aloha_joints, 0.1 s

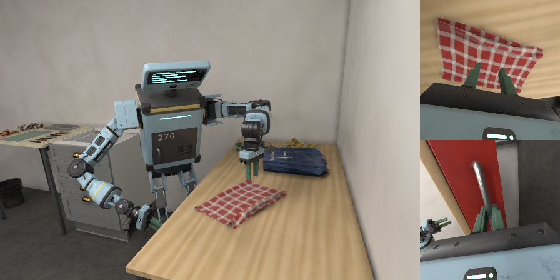R joints 38 52 -59 99 4 4 -52, 465 -179 739, 62 69 -36, -23 -27 -93, 12. L joints 118 33 -98 79 95 -85 -112, 589 214 966, 1 0 -100, 39 -92 0, 40. Torso joints 438. Base. Camera 1501 -317 1448, -90 34 -29, 37 93 -5
[2.065, 0.580, -1.714, 1.378, 1.651, -1.488, -1.948, 0.37, 0.671, 0.913, -1.026, 1.732, 0.064, 0.078, -0.912, 0.11, 0.438, 0.000, 0.000, 0.000]

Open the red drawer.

[2.065, 0.581, -1.714, 1.380, 1.650, -1.487, -1.946, 0.37, 0.604, 0.958, -0.977, 1.759, 0.061, 0.112, -0.924, 0.00, 0.438, 0.000, 0.000, 0.000]
